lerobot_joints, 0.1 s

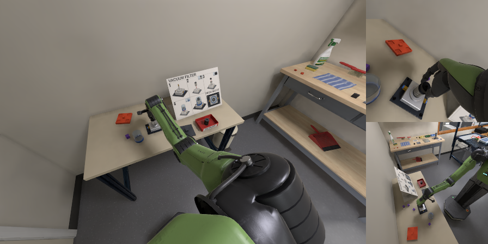R joints 39 8 69 -71 10, 687 -243 950, 0 0 -100, 97 -22 0, 3, tips 2 34 125, 28 59 126, 6 44 70, -10 41 62. Torso joints 791. Head -38 48. Camera 112 -49 1544, 53 -41 -74, -62 -79 0
{"j1.pos": 38.6, "j2.pos": 7.8, "j3.pos": 68.5, "j4.pos": -70.8, "j5.pos": 10.1, "grip.pos": 3, "thumb_x.pos": 1.9, "thumb_y.pos": 33.8, "thumb_z.pos": 125.0, "index_x.pos": 27.7, "index_y.pos": 59.0, "index_z.pos": 126.0, "middle_x.pos": 6.2, "middle_y.pos": 44.2, "middle_z.pos": 70.2, "ring_x.pos": -10.0, "ring_y.pos": 41.1, "ring_z.pos": 61.6, "t1.pos": 790.6, "pan.pos": -38.0, "tilt.pos": 48.0}

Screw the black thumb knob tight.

{"j1.pos": 38.6, "j2.pos": 7.8, "j3.pos": 68.6, "j4.pos": -70.9, "j5.pos": 10.0, "grip.pos": 0, "thumb_x.pos": 13.3, "thumb_y.pos": 41.4, "thumb_z.pos": 123.5, "index_x.pos": 21.8, "index_y.pos": 49.9, "index_z.pos": 122.5, "middle_x.pos": 6.2, "middle_y.pos": 44.1, "middle_z.pos": 69.8, "ring_x.pos": -10.0, "ring_y.pos": 41.1, "ring_z.pos": 61.3, "t1.pos": 790.6, "pan.pos": -37.9, "tilt.pos": 48.0}
